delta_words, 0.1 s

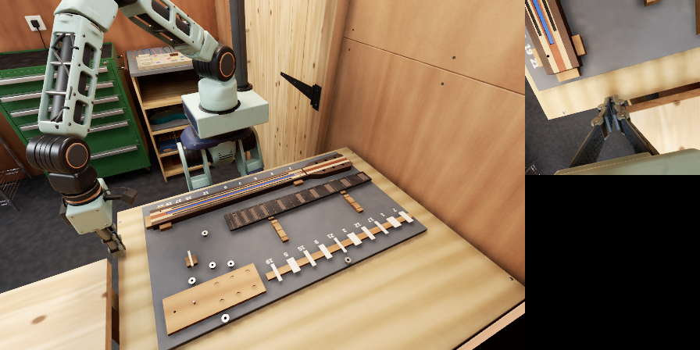R -356 536 368, 0 100 0, 41 0 -91, 3. Base. Camera 561, 0 64 77, 100 1 0

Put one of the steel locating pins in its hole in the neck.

R up 4 close 3 B500500500
